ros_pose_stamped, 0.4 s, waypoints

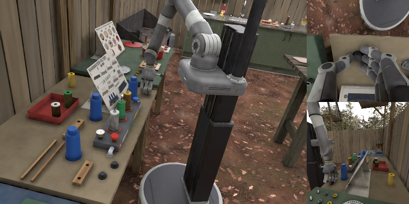R 261 -410 28, 0 0 -100, 34 94 0, 21, tips 0 -23 176, 30 15 177, 0 21 179, -30 18 177. Base. Camera 536 1155 813, -18 -86 -48, -98 14 12
pose: {position: {x: 0.2613, y: -0.4096, z: 0.0276}, orientation: {x: 0.171, y: 0.985, z: -0.002, w: 0.001}}
gripper: {position: 0.0213}
thumb: {thumb_x: 0.0000, thumb_y: -0.0233, thumb_z: 0.1756}
index: {index_x: 0.0303, index_y: 0.0153, index_z: 0.1772}
middle: {middle_x: 0.0000, middle_y: 0.0213, middle_z: 0.1790}
ring: {ring_x: -0.0303, ring_y: 0.0176, ring_z: 0.1771}
base: {forward: 0.0000, left: 0.0000, turn_left: 0.000}

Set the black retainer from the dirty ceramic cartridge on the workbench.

pose: {position: {x: 0.2610, y: -0.4088, z: 0.0606}, orientation: {x: 0.167, y: 0.986, z: -0.002, w: 0.001}}
gripper: {position: 0.0308}
thumb: {thumb_x: 0.0000, thumb_y: -0.0294, thumb_z: 0.1758}
index: {index_x: 0.0303, index_y: 0.0211, index_z: 0.1772}
middle: {middle_x: 0.0000, middle_y: 0.0264, middle_z: 0.1792}
ring: {ring_x: -0.0303, ring_y: 0.0234, ring_z: 0.1771}
base: {forward: -0.0002, left: 0.0000, turn_left: 0.000}
